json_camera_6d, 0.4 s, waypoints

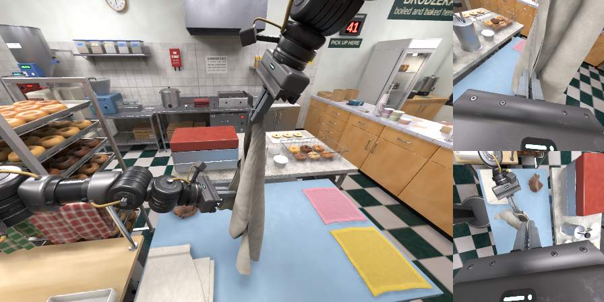R 70 -84 358, -34 63 70, -18 -77 61, 4. L 14 139 505, 83 14 55, 42 49 -76, 3. Base. Head -12 32. Camera 1662, 0 -85 -52
{"right": {"position": [0.070, -0.084, 0.358], "rotation": [-0.924, -0.078, -0.375, -0.182, -0.773, 0.608], "gripper": 0.004}, "left": {"position": [0.014, 0.139, 0.505], "rotation": [0.371, -0.863, -0.342, 0.424, 0.486, -0.764], "gripper": 0.003}, "base": [0.000, 0.000, 0.000], "head": [-0.201, 0.551]}

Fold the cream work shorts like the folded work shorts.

{"right": {"position": [0.092, -0.080, 0.362], "rotation": [-0.897, -0.114, -0.426, -0.193, -0.768, 0.610], "gripper": 0.000}, "left": {"position": [-0.010, 0.124, 0.492], "rotation": [0.472, -0.829, -0.302, 0.413, 0.510, -0.755], "gripper": 0.000}, "base": [0.000, 0.000, 0.000], "head": [-0.200, 0.551]}
